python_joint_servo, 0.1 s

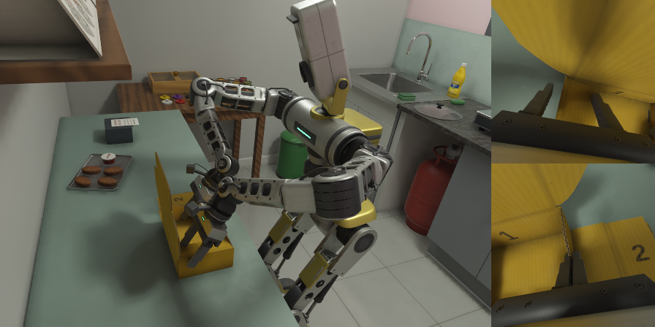R joints 99 21 -124 117 40 -71 117, 465 -73 27, 66 -2 -75, -4 -100 0, 3. L joints 107 36 -122 112 59 -57 87, 512 139 71, 55 -2 -84, -3 -100 0, 69. Torso joints 348. Base. Camera 703 813 742, -39 -78 -49, -91 41 7
right.servo_j([1.734, 0.367, -2.172, 2.045, 0.698, -1.239, 2.042])
right.gripper.move(0.003)
left.servo_j([1.874, 0.622, -2.138, 1.946, 1.025, -1.001, 1.527])
left.gripper.move(0.069)
torso.move(0.348)
base.move(0.000, 0.000, 0.000)

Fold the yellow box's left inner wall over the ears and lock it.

right.servo_j([1.723, 0.367, -2.183, 2.041, 0.678, -1.236, 2.050])
right.gripper.move(0.000)
left.servo_j([1.846, 0.624, -2.167, 1.932, 0.982, -0.969, 1.544])
left.gripper.move(0.070)
torso.move(0.347)
